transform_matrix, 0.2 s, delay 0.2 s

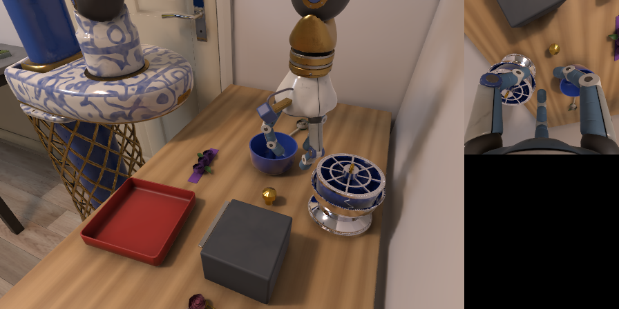R 565 -116 940, -1 1 -100, -62 78 1, 44, tips 0 -30 146, 26 15 146, -26 15 146. Base. Camera 643 -525 1256, -35 70 -62, 90 43 -3
matrix: -0.781 -0.624 -0.008 0.565 -0.624 0.781 0.007 -0.116 0.001 0.010 -1.000 0.940; gripper: 0.044; thumb: 0.000 -0.030 0.146; index: 0.026 0.015 0.146; middle: -0.026 0.015 0.146
base: 0.000 0.000 0.000

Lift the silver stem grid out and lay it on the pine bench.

matrix: -0.781 -0.624 -0.007 0.634 -0.624 0.781 0.006 -0.100 0.001 0.009 -1.000 0.983; gripper: 0.045; index: 0.027 0.015 0.146
